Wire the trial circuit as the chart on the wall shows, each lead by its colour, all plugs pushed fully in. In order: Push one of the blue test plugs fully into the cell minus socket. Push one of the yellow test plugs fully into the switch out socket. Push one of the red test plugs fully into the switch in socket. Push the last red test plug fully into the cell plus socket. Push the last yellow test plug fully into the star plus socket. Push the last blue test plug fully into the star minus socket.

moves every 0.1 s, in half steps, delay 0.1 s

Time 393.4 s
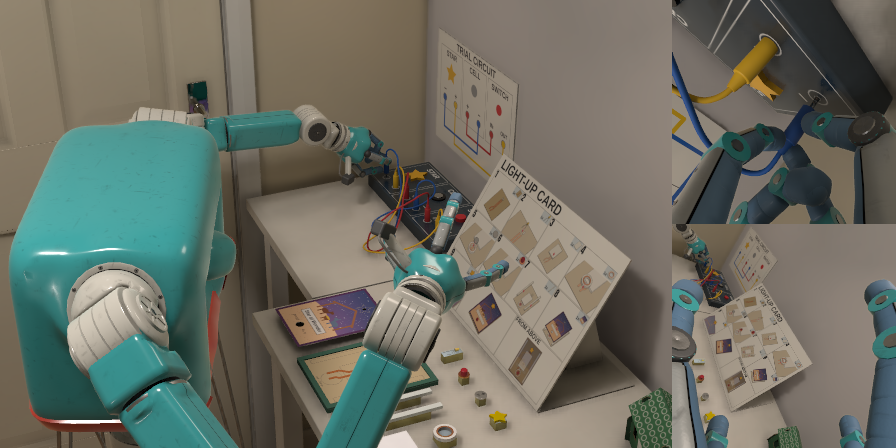C530 R534687550530512595594511469126t500427623i572500623m500572623r428500623e481738476 L522775798573556540450583476000t500525623i508500624m500517579r492500624e423734738

Li496500498r505500497
L500504500i494500497r507500495
L500508500i492500496r508500494
L500512500i490500495r509500494
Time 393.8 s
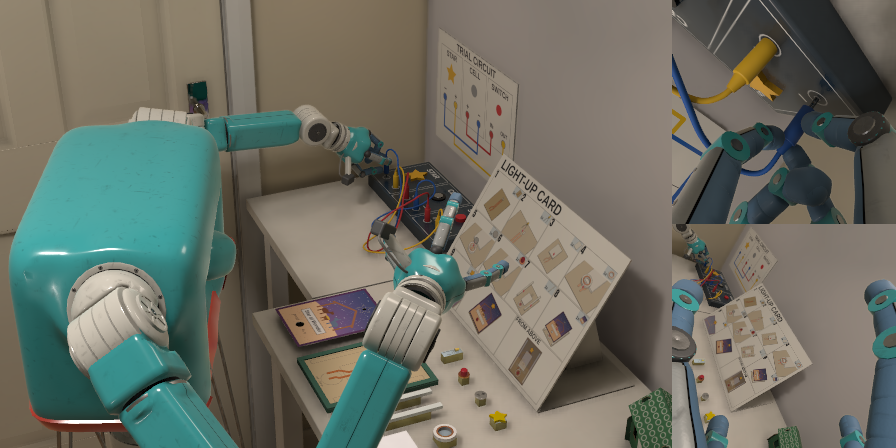C530 R534687550530512595594511469126t500427623i572500623m500572623r428500623e481738476 L523776798573556540450583476000t500525623i509500624m500517579r492500623e424735738

L500514500
L498512501498500501500
hold
hold
